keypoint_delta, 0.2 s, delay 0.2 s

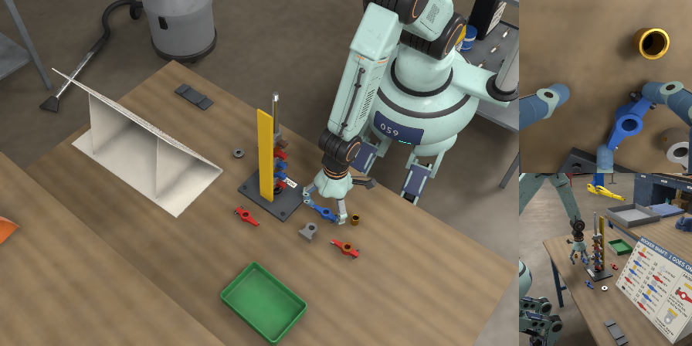R 158 1154 748, 0 100 -1, -64 -1 -77, 79, tips 0 -47 146, 42 23 146, -42 24 147. Base. Camera 1171, -2 80 60, 100 2 0

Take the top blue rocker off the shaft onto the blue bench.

R502501503503500504497500497t500487500i493508500m508505500 B500500500
